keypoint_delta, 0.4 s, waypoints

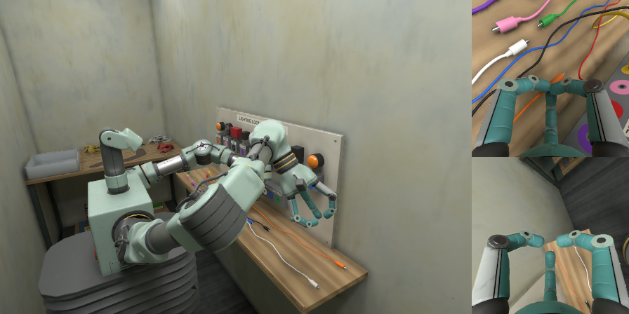R 197 357 564, 50 81 -30, -69 59 42, 23, tips 0 -19 133, 17 9 133, -17 9 132. L 28 599 1140, -28 81 52, -39 -59 71, 1, tips 0 7 130, 9 -3 133, -8 -3 133. Base. Camera 640, -1 31 95, 100 4 0

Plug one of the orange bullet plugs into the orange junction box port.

R500500500503497498497503502t500500500i500501500m500500500 L456421507567503516552498519t500498499i491502494m508503494 B500500500
